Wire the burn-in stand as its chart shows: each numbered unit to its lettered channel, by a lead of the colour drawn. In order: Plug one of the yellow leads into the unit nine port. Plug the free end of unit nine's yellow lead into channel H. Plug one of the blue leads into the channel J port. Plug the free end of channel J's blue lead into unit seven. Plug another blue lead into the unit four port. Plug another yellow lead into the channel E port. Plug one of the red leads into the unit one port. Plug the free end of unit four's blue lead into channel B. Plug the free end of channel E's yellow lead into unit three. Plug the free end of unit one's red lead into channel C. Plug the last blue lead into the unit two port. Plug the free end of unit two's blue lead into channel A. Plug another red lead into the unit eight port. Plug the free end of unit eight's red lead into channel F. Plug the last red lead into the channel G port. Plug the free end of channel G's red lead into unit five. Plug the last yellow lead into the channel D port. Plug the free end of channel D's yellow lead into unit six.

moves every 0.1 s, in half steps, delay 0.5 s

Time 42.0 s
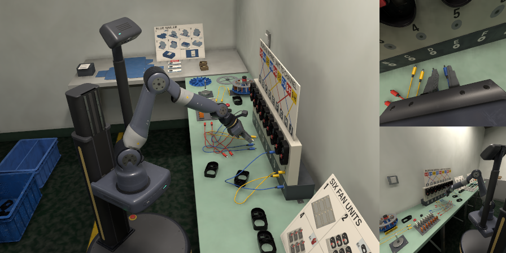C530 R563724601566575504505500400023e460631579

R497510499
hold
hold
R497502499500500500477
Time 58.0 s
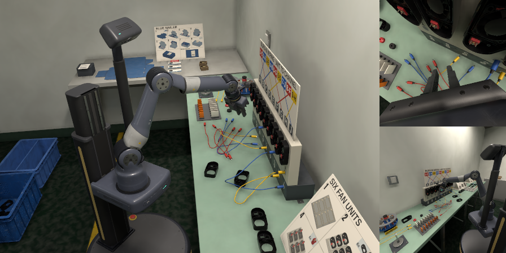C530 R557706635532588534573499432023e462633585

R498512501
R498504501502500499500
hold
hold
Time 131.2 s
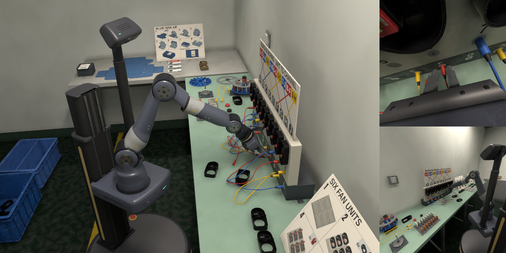C530 R576724571566575502504499400023e467634568

R471516526500510487500
R487516514499506471500
R493514508497504468500
R495510507499502471500
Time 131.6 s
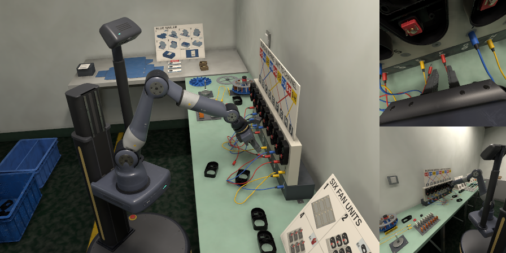C530 R567719572552585501502500400023e462631569

R496508506501502479500
R496504506500502487500
R497502504499500494500
hold
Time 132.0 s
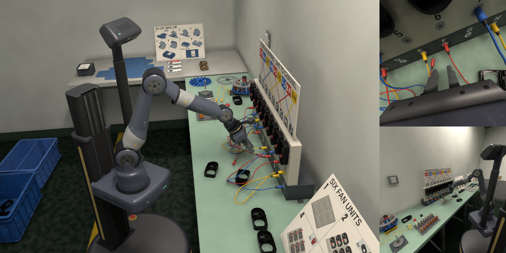C530 R561723578559581496494500400023e458629572

hold
hold
hold
hold
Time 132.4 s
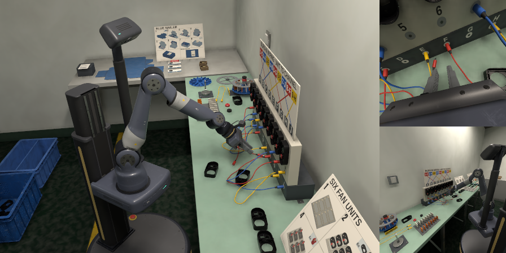C530 R561725579571570494492500400023e457629573

R508510498
R520520499501500497500
R526524502
R524522508
R518518518500500500500
R515510524
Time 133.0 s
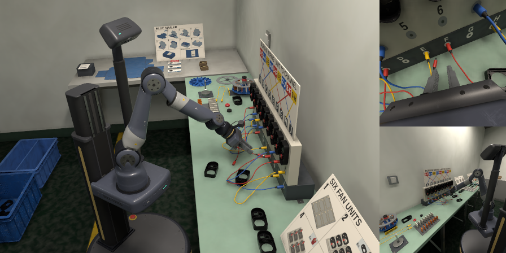C530 R561726580572570494493499400023e457629573

R512508523
R514510522
R516514514500500500503
R518516504500500500503
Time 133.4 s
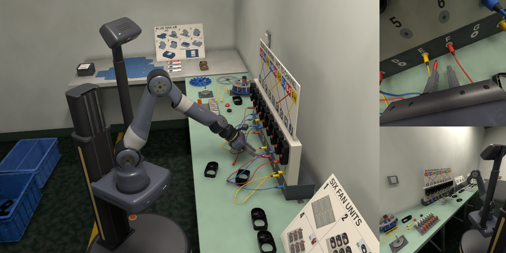C530 R566731580572569494492500400023e463632574

R515514499
R513512498
R508506498
R506506499500500500474
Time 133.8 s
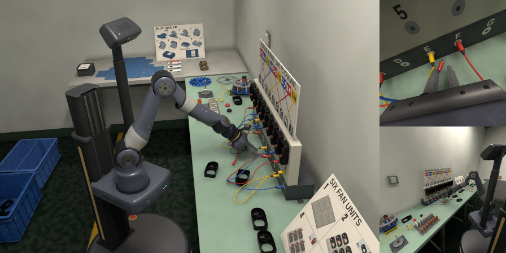C530 R569733585572569494492500400023e467635577

hold
R505506493
hold
hold
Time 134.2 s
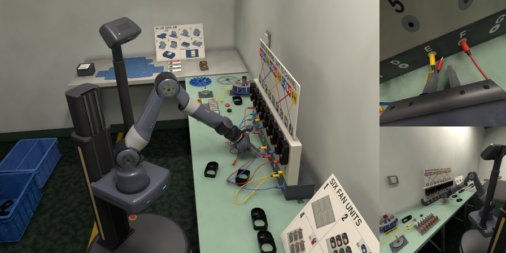C530 R572736586572569495493500400025e470637578

hold
hold
hold
R495498489
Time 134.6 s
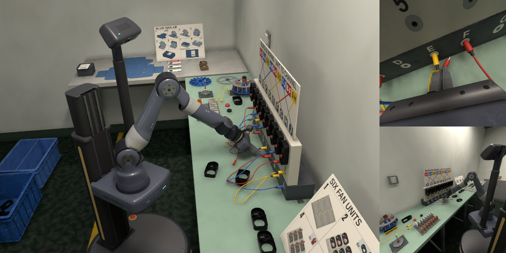C530 R572736587573569496494501400000e471637578

R488492490498502501524
R490492494
hold
hold
hold
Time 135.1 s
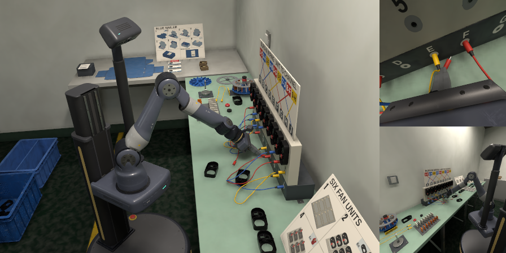C530 R572736587573568496494501400000e471637578

hold
hold
hold
R498498501500504500505
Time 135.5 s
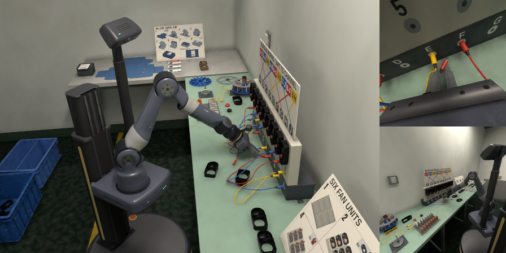C530 R571735586572569495493500400020e469636577

R498496501499506498500
R499496503499506498500
R501496502502506499500
R501496502502506499500
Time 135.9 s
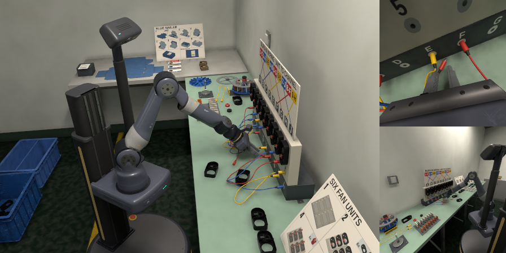C530 R571735586572569495493500400024e469636578

R498496501499506498500
R498496501499506498500
R501496502499506498500
R501496502501506497500
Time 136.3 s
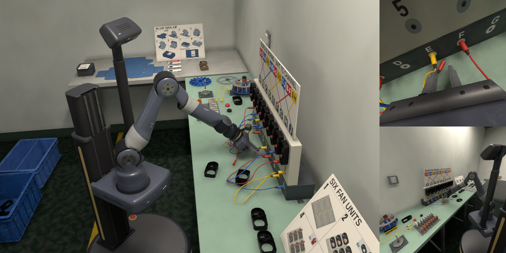C530 R571734587572568491488500401029e469636578

R499496503501506497500
R499496503499506498500
R501496502499504498500
R504500500499504498500
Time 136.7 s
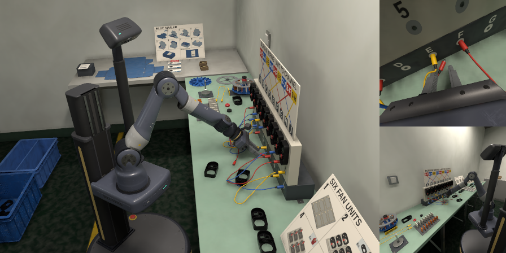C530 R571734587573568488484500401028e469637580

R508504498
R510506497
R512508496
R512510496
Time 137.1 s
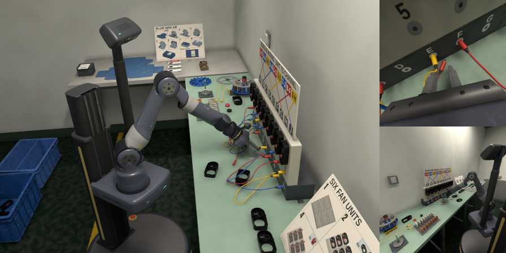C530 R571734587573567484479500402028e469637581

R509508495
R504504495
hold
hold
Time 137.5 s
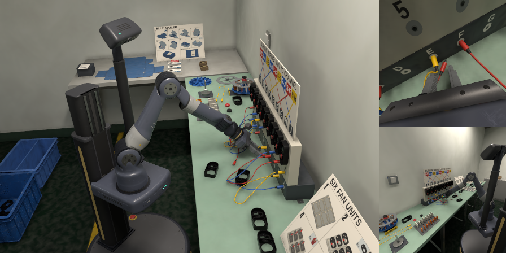C530 R573735587573566483478499402028e471638581

R501500497500502500471
hold
hold
hold
hold
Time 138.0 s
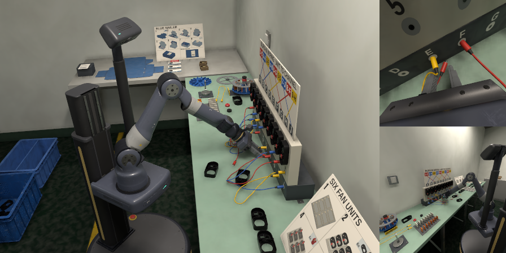C530 R574736587573566483478500402029e473639582

R504500500502498499500
hold
hold
R492500497501500502500
